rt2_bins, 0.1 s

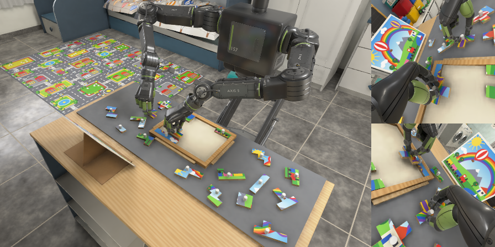R 479 -232 35, 0 0 -100, 87 49 0, 19, tips 16 30 124, 23 65 125, 6 64 125, -10 40 66, -22 39 59. L 520 -43 57, 1 1 -100, -65 76 0, 5, tips 15 -36 125, 23 -55 125, 6 -57 125, -10 -40 64, -22 -40 57. Base. Camera 1093 455 732, -60 -47 -65, -63 78 3

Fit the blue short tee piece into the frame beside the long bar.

0 128 128 128 128 127 128 206 128 128 128 128 128 128 128 128 128 128 128 127 129 128 127 128 128 125 128 128 128 255 128 128 128 128 128 128 128 128 128 128 128 128 128 128 128 128 128 128
